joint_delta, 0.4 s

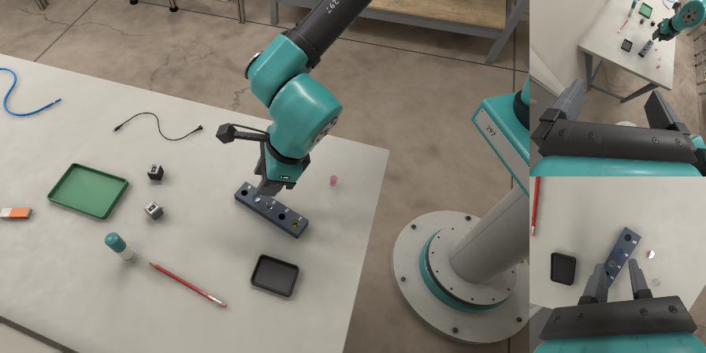R joints -11 50 75 141 -44 42, 753 -71 951, 36 -6 -93, -17 -99 0, 34. L joints 12 -10 128 58 23 94, 428 322 1135, 77 -37 -52, -36 -92 13, 94. Camera 808 281 1521, -8 -53 -84, -97 23 -5

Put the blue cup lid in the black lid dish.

R505509490499504496500
